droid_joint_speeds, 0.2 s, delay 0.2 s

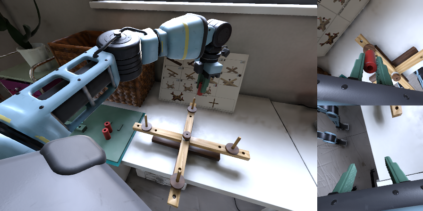R joints 112 45 -68 92 102 -96 -63, 533 -211 181, -13 33 -93, 93 37 0, 62. L joints 132 19 -99 47 101 -92 -7, 681 214 194, 0 0 -100, -57 -82 0, 23. Torso joints 336. Base. Head 39 41. Camera 202 53 509, 58 48 -66, 64 -77 0

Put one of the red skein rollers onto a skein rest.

[0.00, 0.00, 0.00, 0.00, 0.00, 0.00, 0.00, 0.43, -0.01, 0.12, 0.00, 0.21, -0.01, 0.03, 0.08, 1.00, 0.000, 0.000, 0.000, 0.00, 0.00, 0.00]
